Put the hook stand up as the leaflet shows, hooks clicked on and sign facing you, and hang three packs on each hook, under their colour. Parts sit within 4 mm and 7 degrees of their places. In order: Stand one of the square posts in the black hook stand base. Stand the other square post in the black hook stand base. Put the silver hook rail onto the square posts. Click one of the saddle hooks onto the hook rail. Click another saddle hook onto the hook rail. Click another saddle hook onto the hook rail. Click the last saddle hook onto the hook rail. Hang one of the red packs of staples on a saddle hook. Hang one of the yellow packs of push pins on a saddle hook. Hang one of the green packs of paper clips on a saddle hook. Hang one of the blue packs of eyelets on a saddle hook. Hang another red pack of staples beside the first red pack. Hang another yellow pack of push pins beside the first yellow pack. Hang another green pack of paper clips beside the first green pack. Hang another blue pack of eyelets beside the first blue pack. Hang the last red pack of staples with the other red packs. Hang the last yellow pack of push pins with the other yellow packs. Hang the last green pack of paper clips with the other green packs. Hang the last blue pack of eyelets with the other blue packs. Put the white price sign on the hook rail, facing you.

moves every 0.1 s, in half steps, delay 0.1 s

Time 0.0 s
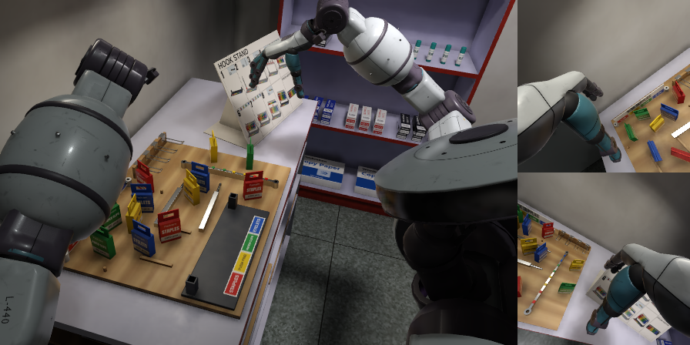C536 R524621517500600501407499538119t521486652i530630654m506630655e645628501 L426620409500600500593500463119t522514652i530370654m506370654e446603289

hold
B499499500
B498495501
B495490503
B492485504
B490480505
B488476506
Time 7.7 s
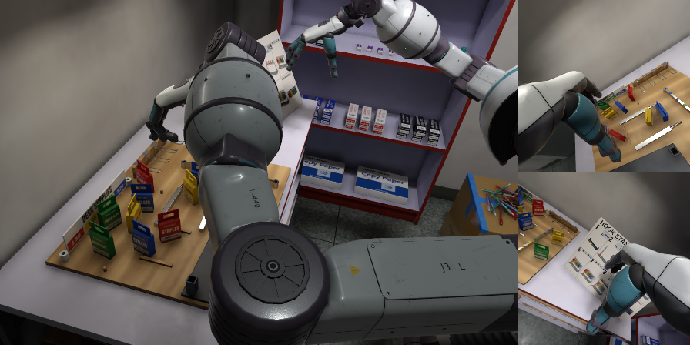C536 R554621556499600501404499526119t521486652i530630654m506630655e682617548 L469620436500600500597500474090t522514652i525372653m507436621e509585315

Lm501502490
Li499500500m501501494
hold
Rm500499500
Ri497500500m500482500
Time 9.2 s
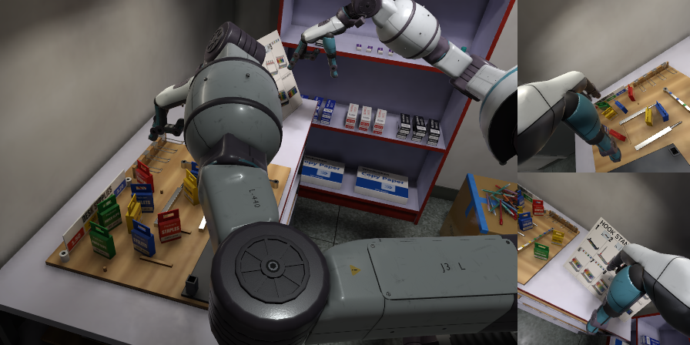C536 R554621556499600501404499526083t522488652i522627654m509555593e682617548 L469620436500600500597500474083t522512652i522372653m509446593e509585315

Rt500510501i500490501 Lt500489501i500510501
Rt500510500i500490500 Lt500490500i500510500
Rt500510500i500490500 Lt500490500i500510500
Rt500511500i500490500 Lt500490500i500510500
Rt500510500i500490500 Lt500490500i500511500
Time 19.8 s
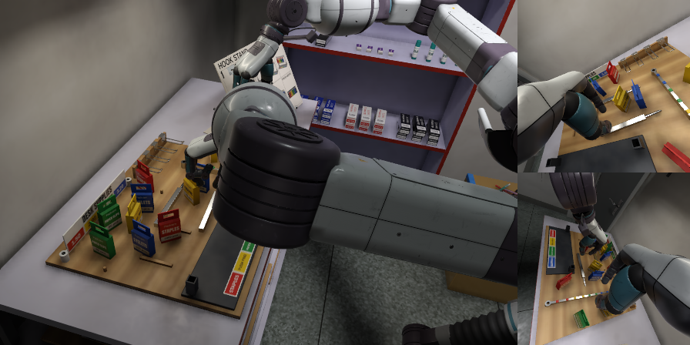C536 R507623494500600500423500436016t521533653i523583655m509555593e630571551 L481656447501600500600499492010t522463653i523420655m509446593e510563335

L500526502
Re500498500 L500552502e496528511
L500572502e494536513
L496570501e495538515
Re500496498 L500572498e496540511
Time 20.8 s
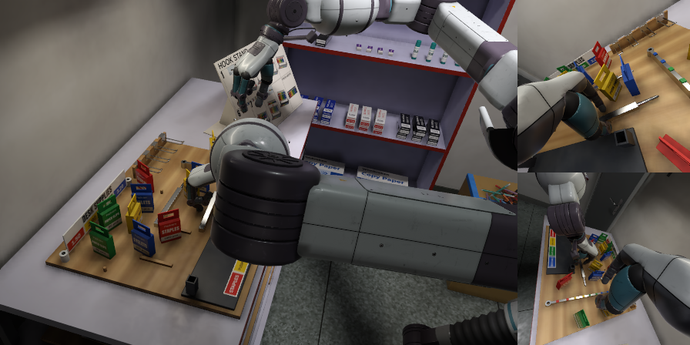C536 R507623494500600500423500436016t521533653i523583655m509555593e630570551 L482679447502600499600498493012t521465653i523418655m509446593e508577340

hold
hold
L500502498t500499500i500501500
L498502498500502500500t500495500i500505500
hold
Lt500496500i501505500
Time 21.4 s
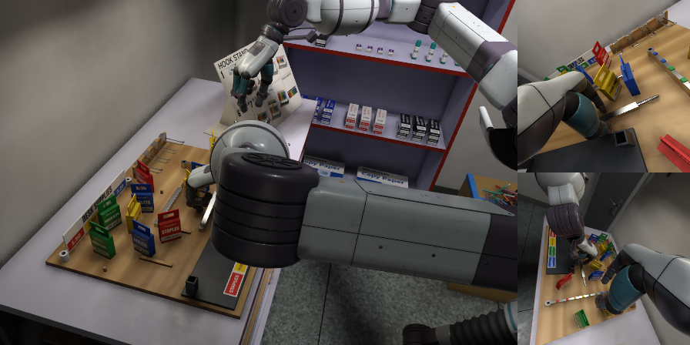C536 R507623494500600500423500436016t521533653i523583655m509555593e630570551 L481679447501600500600499492008t522463653i523421655m509446593e508577339

Lt500501500i501507500
hold
Li501508499
Li501509499
Li501508499
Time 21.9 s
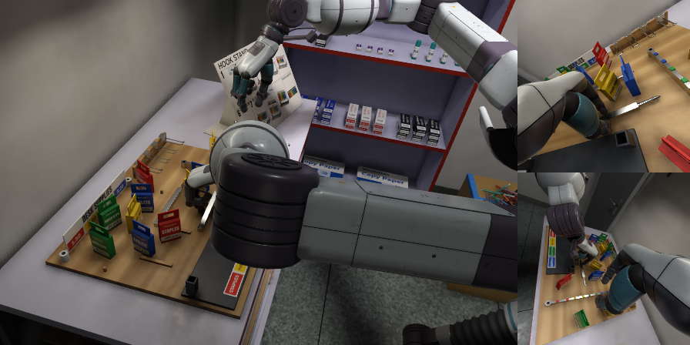C536 R506623494500600500423500436016t521533653i523583655m509555593e630570551 L481679447500600500600500492006t521463653i524427656m509446593e508577339

Li501508499
Lt500496499i501506498m500500499
Lt501490498i502511496m500500497
Lt502484496i503515494m500501496
Lt501484496i503516494m500500496
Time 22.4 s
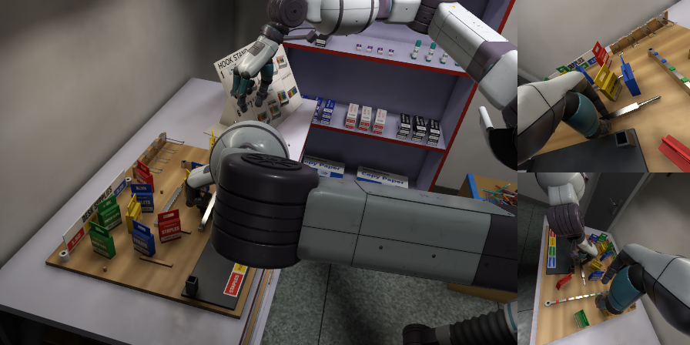C536 R506623494500600500423500436016t521533653i523583655m509555593e630570551 L481679447501600500600499492002t522461653i525431655m509446591e508577339

R496488480489514496500 L504484497502500498500t501484496i503517494m500500496
R490472453472532493500 L504458491506500497500m500500496e502472475
R486460431460544491500 L507426470520500496500m500500496e503466424
R488458425455548490500e504492499 L512408443536502496500m500500496e509470360
R490462424455548490500e506488499 L516404420549504491500e523474321
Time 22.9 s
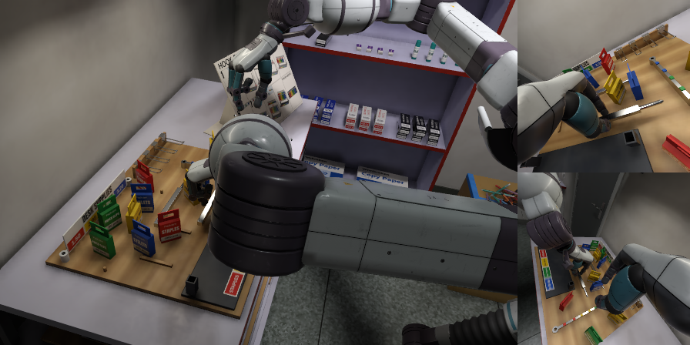C536 R505618484503598480411493455016t521533653i523583655m509555593e630569551 L482670444502600508600498492001t521460653i525432655m509446585e508573333

R488458425458546491500 L515400416555504490500m500500496e536482307
R490468431460546491500 L520410417555504488500e548506306
R490468435460546491500 L518410420555504490500e562526312
R490466435460544491500 L518410422555504490500t503485495m500499498e573536320
R492468432462542493500 L518412422555502490500e581536339
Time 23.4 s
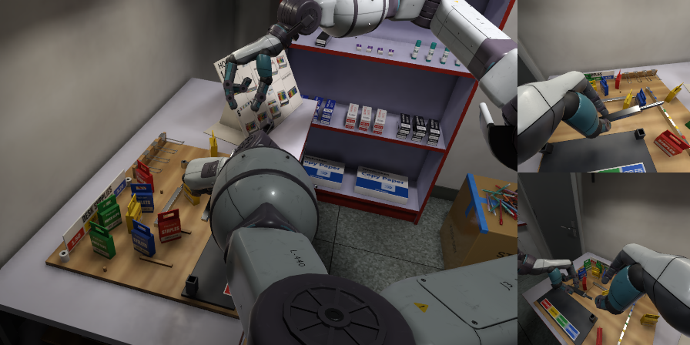C536 R502608465496584446400493497016t521533653i523583655m509555593e631565550 L487645426509586551599496487001t521460653i525432655m509446580e517571287

R494470432462542493500 L517422426551502489500
R494472432464540492500e485490495 L510446452535502494500
R493480436466538492500e475514496 L504480479
R488502443475528494500
R488524453485516497500
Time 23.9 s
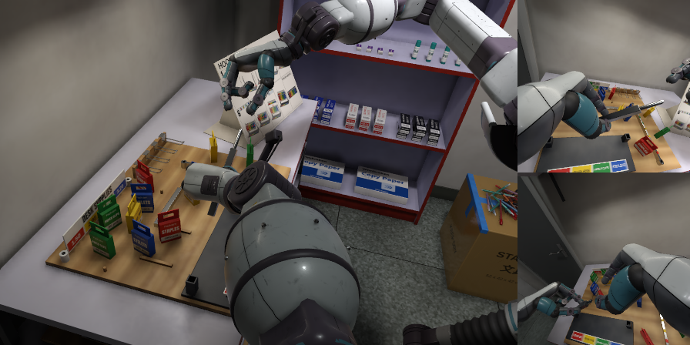C536 R499600447479566428405503531016t521533653i523583655m509555593e628563549 L490631415514567573599495485001t521460653i525432655m509445579e532578260

R492526467
R497514484
R501500496498500500500
R502500502 Lt504485496m500499500
hold
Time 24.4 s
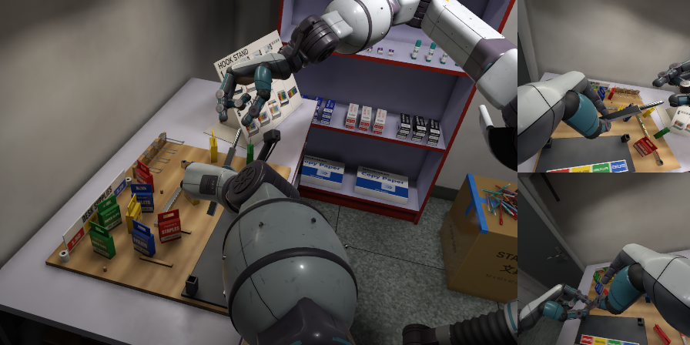C536 R498604441476562426406506535016t521533653i523583655m509555593e622565548 L490631415514567573599495485001t521460653i525432655m509445579e532578260

hold
hold
R498502498
L500500500
hold
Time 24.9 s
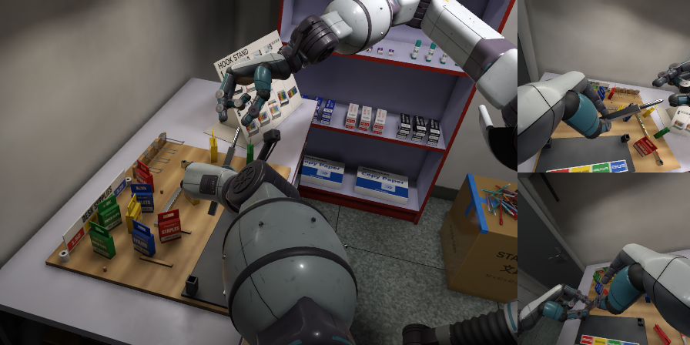C536 R497604441476562425406506535016t521533653i523583655m509555593e622565548 L490631415514567573599495485002t522460653i525432655m509444579e532578260

hold
hold
R508520488499504506500 L500500500
R514542475498506513500
R512554465498504511500
R499548462499502506500
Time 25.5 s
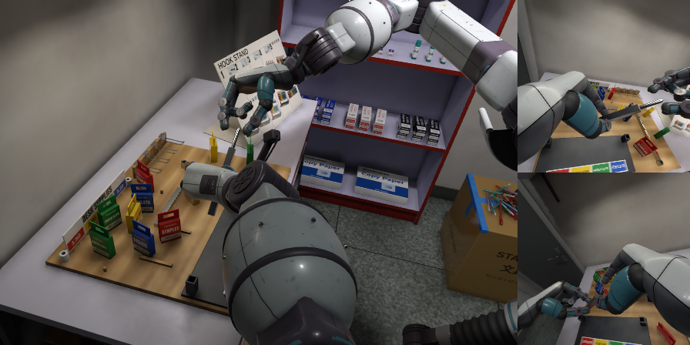C536 R498608439472561426407503537016t521533653i523583655m509555593e622569549 L490631415514567573599495485002t522460653i525432655m509444579e532578260

R489548459e455524490
R487546460
R491530475
hold
hold
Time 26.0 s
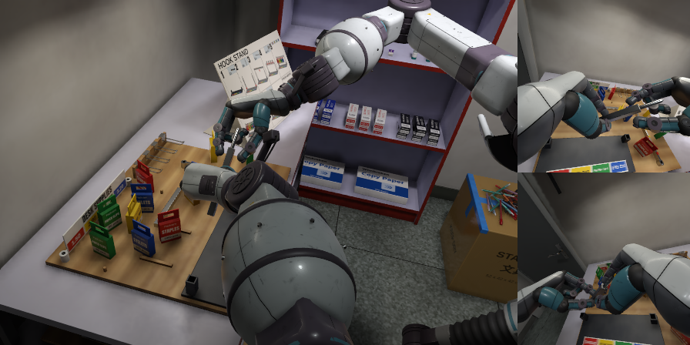C536 R496619430470560426407500538016t521533653i523583655m509555593e613576547 L489632415514567573599495485002t522460653i525432655m509444579e532578260

hold
R500500498 Lt504484496i502516494
R498500498t500503500i500497500
R498500500498500500500t500504500i500495500
R501498504
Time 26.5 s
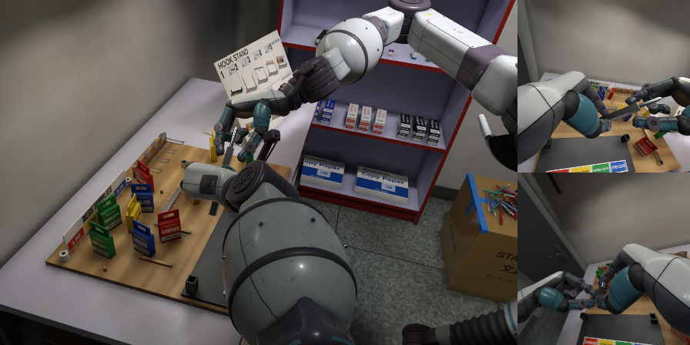C536 R496619430470560426407500538014t522534653i523582655m509555593e613576546 L490632415514567573599495485002t522460653i525432655m509444579e532578260

Rt500503500i501495500
R500498502t500503500i501495500
Ri501495500
Rt500503500i499500500
Rt500503501i500501500
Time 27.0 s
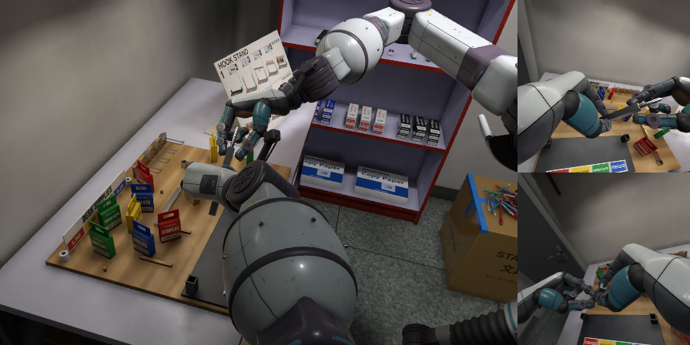C536 R496619431470559425407500538006t522539653i524575655m509555593e613576547 L490631415514567573599495485002t522460653i525432655m509444579e532578260

Rt500503501
Rt499504500
Rt500506500
Rt500506500
Rt500505500
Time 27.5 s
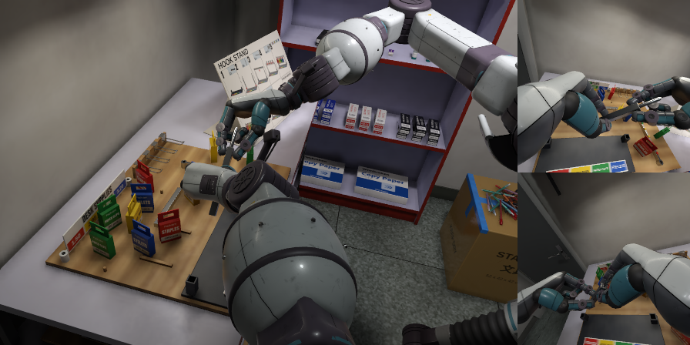C536 R496619431470559425407500538001t522544654i524577655m509555593e613576547 L490631415514567573599495485002t522460653i525432655m509444579e532578260

Rt500503499i500494499m500500499
Rt501510496i502486496m500500496
Rt502517493i503479493
Rt502519493i503480493m500500496
Rt502520493i503480493m500500496
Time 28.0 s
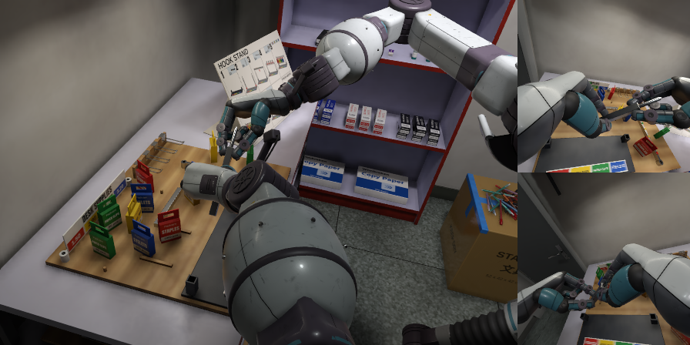C536 R496619431470559425407500538000t522546653i524575655m509555590e613576547 L490631415514567573599495485002t522460653i525432655m509444579e532578260

R502498500m500500496
Rm500500496
Rm500500496
hold
Rm500500496
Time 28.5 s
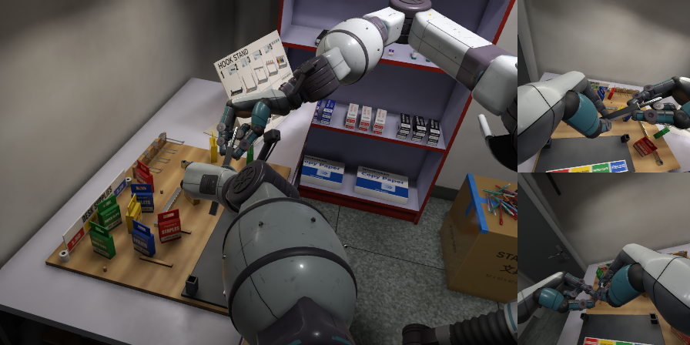C536 R497618431470559425407500538000t521546653i524575655m509555584e613576547 L490631415514567573599495485002t522460653i525432655m509444579e532578260

Lt503488497i502512496
Rm500500497 L500500498t501496499i501504499
Lt500501500i500499500
L500498498
Lt500501500
Li500499500
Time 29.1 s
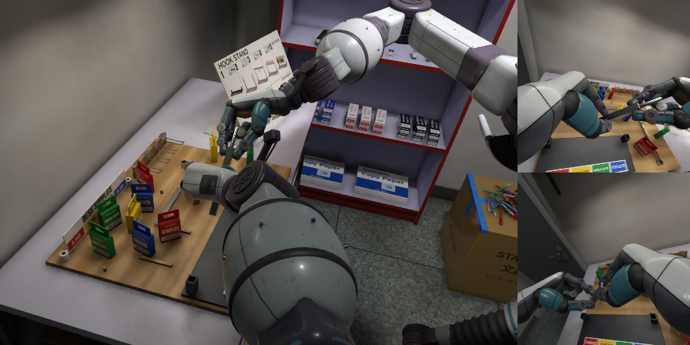C536 R497618431470559425407500538000t521546653i524575655m509555579e613576547 L490631415514567573599495485005t522462653i525430656m509444579e532578260

R500500500 L500498498t500502500i499497500
L497486484t500506499i499491499m500501504
R499500504504500499500 L492472467500502500500i499489499
R501504526525500491500e498478498 L487468452495510505500t500503500i499492500m500501509e532464466
R503510550550500483500 L482474446490520510500t499500500m500500506
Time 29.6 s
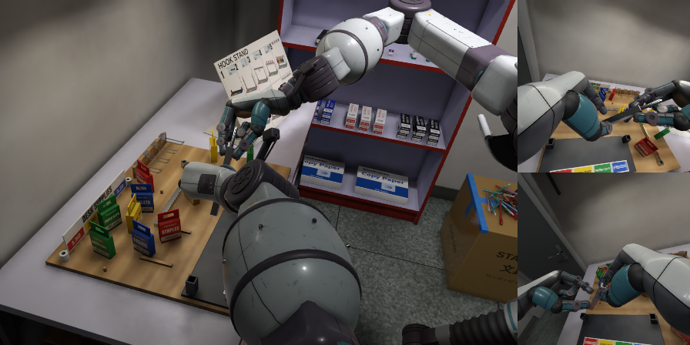C536 R496619431470560426407500538000t521546653i524575655m509555579e613576547 L489629412515567573599495485013t522467653i524423655m509445582e535577257

R505514562561500479500 L478484443482530515500t499498500m500499505
R505518562563500476500 L474494444479536518500t500497500m500500503e527446481
R502518557559500477500 L472496446478538522500m500500503e522448488
R501516551553498480500 L472496448480538522500m500500503
R502520542547498481500 L475500450478538522500e510508488
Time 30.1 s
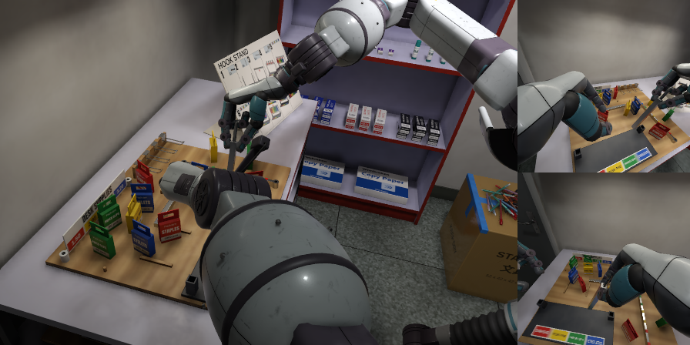C536 R498624446482590461407498538000t521546653i524575655m509555579e610562543 L484625398521579558592505461013t521466653i523419655m509445590e542565251

R501532530534500486500 L474500446476542523500m500500502e504538487
R499540518523500492500 L473502440474546525500e502538489
R499532508 L470500434472550527500m500501501
R500514502 L472502436470550528500
L472500436470550528500
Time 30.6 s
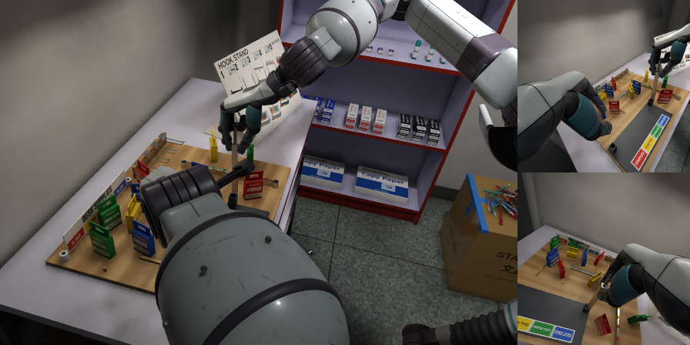C536 R498632454492599485407498536000t521546653i524575655m509555579e603558539 L476626382519593533570510429012t522465653i523419655m509445593e544570248

L474502434470550528500
L472502434470550528500
L473504438472548525500e497492505
L482504458481532518500
hold
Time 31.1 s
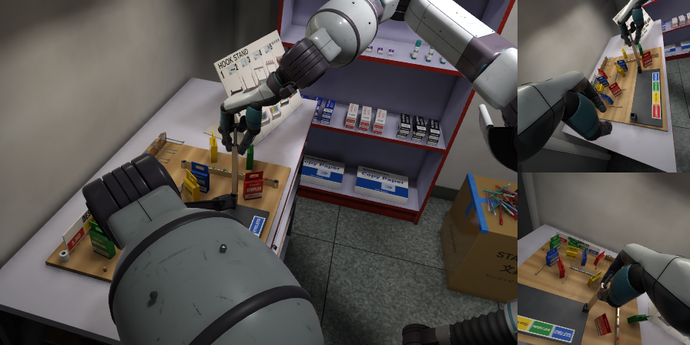C536 R499632454491599485407497537000t521546653i524575655m509555579e603558539 L470627366505600506536504407012t522465653i523419655m509446593e543571249

hold
hold
hold
R496504499500502500500
R492508499e488496492
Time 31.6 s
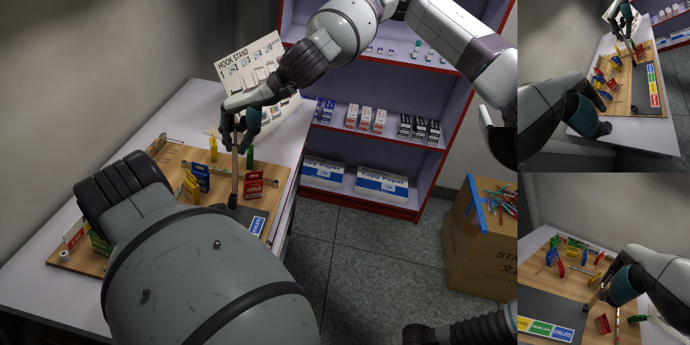C536 R499632454491599485407497537000t521546653i524575655m509555579e603558539 L468627362500600500526500404012t522465653i523419655m509446593e543571249

R494508499
hold
hold
hold
hold
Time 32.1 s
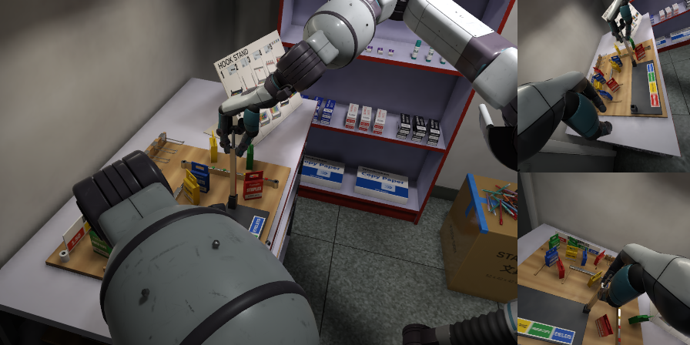C536 R497633454491599485407498537000t521546653i524575655m509555579e602557538 L468627362500600500526500404012t522465653i523419655m509446593e543570249

hold
R500502500
R500506500500502500500
R500512500
R500512500
R502512500
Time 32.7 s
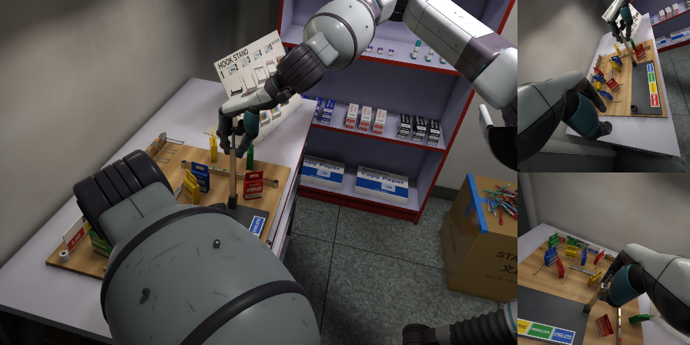C536 R497634454491599485408497538000t521546653i524575655m509555579e601558538 L468627362500600500526500404012t522465653i523419655m509446593e543570249

R502512500500500502500
R504512499501500504500
R506512501
R506512501499500504500
R504512501
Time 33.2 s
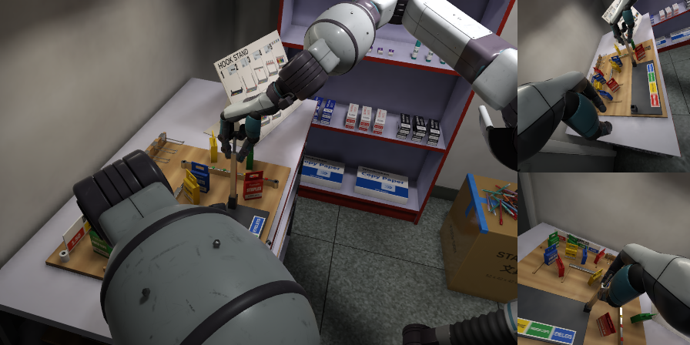C536 R498637454489598486408496538000t521546653i524575655m509555579e601560539 L468627362500600500526500404012t522465653i523419655m509446593e543570249

R502512500
R502512500500500502500
R500514500
R500514500e495500497
R500512500
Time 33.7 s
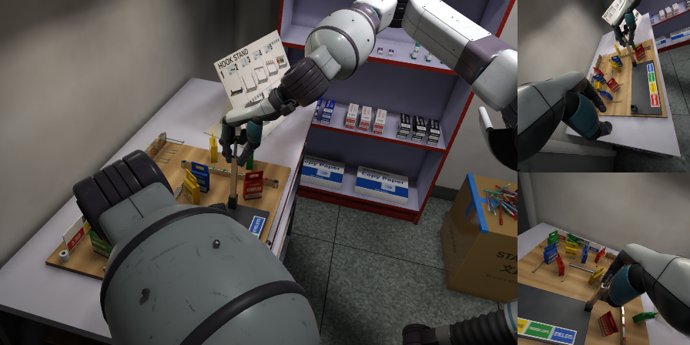C536 R499640454487598485408494538000t521546653i524575655m509555579e602563540 L468627362500600500526500404012t522465653i523419655m509446593e543570249

R500510500
R502514500
R500512500
R500512500
R500512500
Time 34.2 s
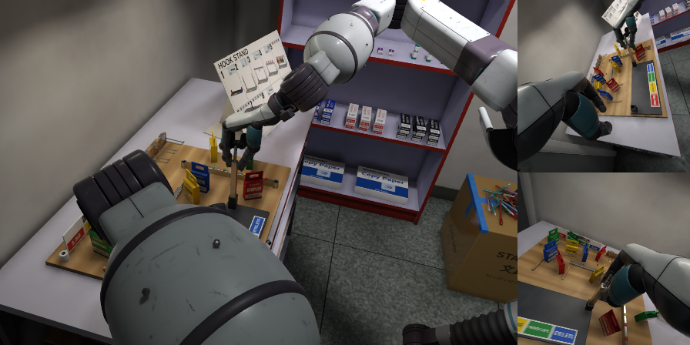C536 R499644454487598485408494538000t521546653i524575655m509555579e601563539 L468627362500600500526500404012t522465653i523419655m509446593e543570249

R500512500
hold
R498500500
hold
hold
